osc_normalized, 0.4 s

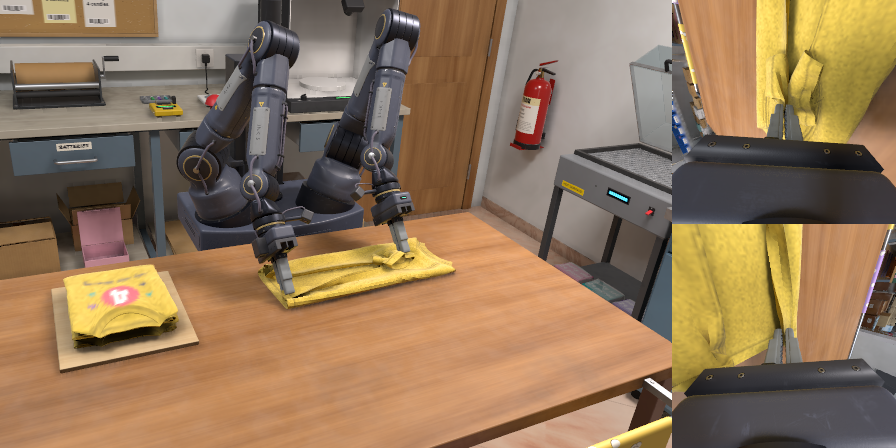R 487 -146 25, 67 4 -74, 74 8 67, 4. L 429 167 38, 64 3 -77, -76 -7 -64, 3. Base. Camera 1470 -568 672, -80 43 -42, 44 90 7

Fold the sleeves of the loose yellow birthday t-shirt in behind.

[-0.020, -0.002, 0.013, 0.003, 0.066, 0.000, 0.65, -0.018, -0.003, 0.013, 0.000, 0.066, 0.000, 0.73, 0.000, 0.000, 0.000]
